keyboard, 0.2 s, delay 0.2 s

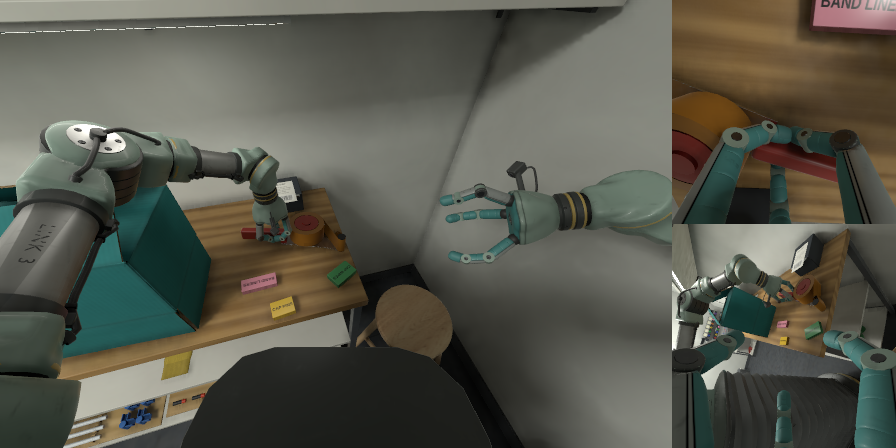R 221 326 323, -88 42 24, 40 91 -12, 99, tips 0 -57 147, 50 29 146, -50 29 147. L -178 541 484, 0 100 0, -65 0 -76, 13, tips 0 12 142, 7 5 137, -14 -18 145. Base. Head 0 45. Camera 1375, 0 71 71, 100 0 0

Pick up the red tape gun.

L> d6 r42 w2 z3 index -1 -1 1 middle -1 2 0
